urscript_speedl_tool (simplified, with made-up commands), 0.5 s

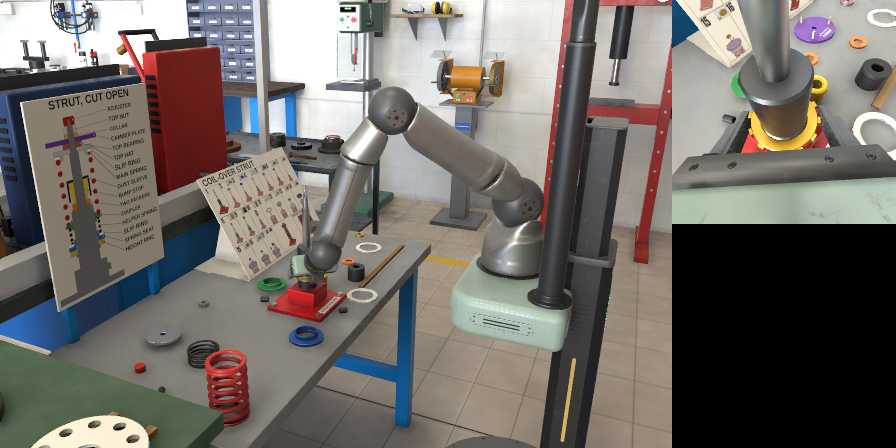R -80 669 1476, -23 59 78, 96 0 29, 81. Base. Camera 1483, 0 34 94, 100 1 0

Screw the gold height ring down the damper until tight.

speedl(in_tool([0.000, 0.000, 0.000, -1.31, 0.00, 0.95]), a=5)
rq_move(90)
set_base([0.000, 0.000, 0.000])
